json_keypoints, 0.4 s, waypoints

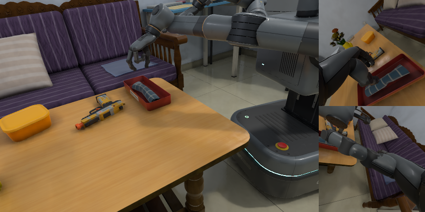R 365 -385 647, 9 -2 -100, 94 -34 9, 96, tips 125 9 36, 33 143 96, 6 153 101, -22 144 97. L 631 -217 586, 9 2 -100, -97 -23 -9, 42, tips 16 -17 124, 26 -76 125, 6 -76 125, -13 -40 66. Base. Camera 720 625 862, -15 -85 -50, -96 24 -11
{"right": {"points": [354.6, -382.5, 766.1, 310.6, -365.6, 641.4, 419.1, -405.2, 651.7], "thumb": [125.1, 9.0, 35.7], "index": [33.3, 142.6, 96.0], "middle": [5.6, 153.0, 101.2], "ring": [-21.9, 144.4, 97.0]}, "left": {"points": [620.9, -219.7, 705.9, 601.0, -224.8, 583.7, 661.2, -210.1, 589.1], "thumb": [16.5, -17.2, 123.9], "index": [26.2, -75.6, 124.6], "middle": [5.6, -76.4, 124.9], "ring": [-13.1, -40.4, 66.4]}, "base": [0.0, 0.0, 0.000]}

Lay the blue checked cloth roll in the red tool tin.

{"done": true}
